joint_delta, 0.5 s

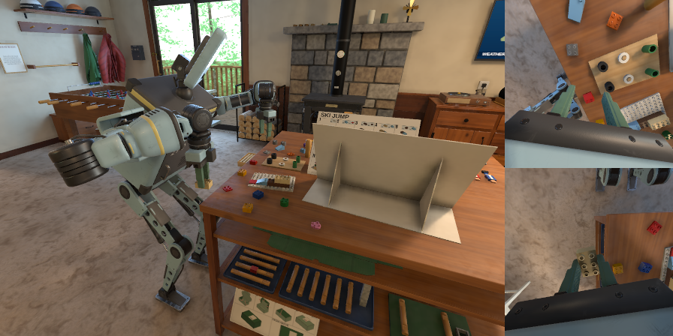R joints 137 65 -86 127 -75 100 -127, 401 -284 149, 1 1 -100, -19 98 1, 31. L joints 129 65 -77 128 104 -104 -59, 397 287 147, 0 1 -100, 83 -56 0, 50. Torso joints 319. Base. Camera 837 -883 540, -36 83 -43, 92 40 0

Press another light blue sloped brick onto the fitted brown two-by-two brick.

R500502500500500500498470 L501498500500500499502500 B506563500
